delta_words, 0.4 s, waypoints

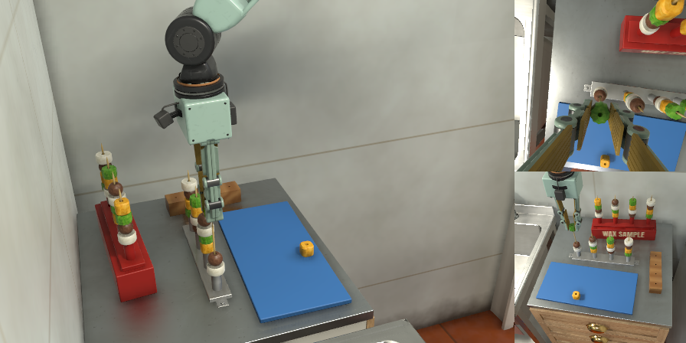R -109 575 951, 2 100 0, -30 0 95, 30. Camera 1689, -1 47 88, 100 3 0

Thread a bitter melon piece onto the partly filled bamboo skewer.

R left 2 down 41 near 1 tipleft 1 close 5
